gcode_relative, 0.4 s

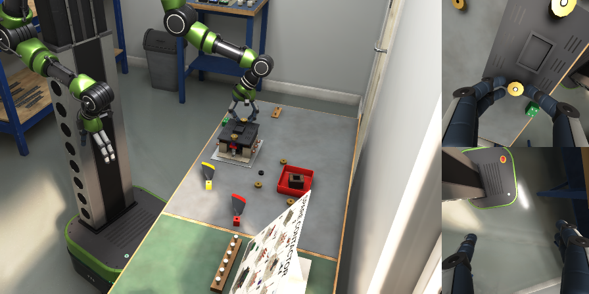R 176 -201 888, 4 -1 -100, 100 -5 4, 126, tips 0 -75 146, 12 74 147, -12 74 147. L 433 318 862, 5 4 -100, -79 -61 -6, 32, tips 0 25 145, 12 -24 146, -12 -23 146. Base. Camera 1188 -874 1732, -48 66 -58, 80 60 2

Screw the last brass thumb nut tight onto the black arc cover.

T2 G91 G1 X1.4 Y0.0 Z0.2 A-0.2 B0.1 C51.4 S31.7
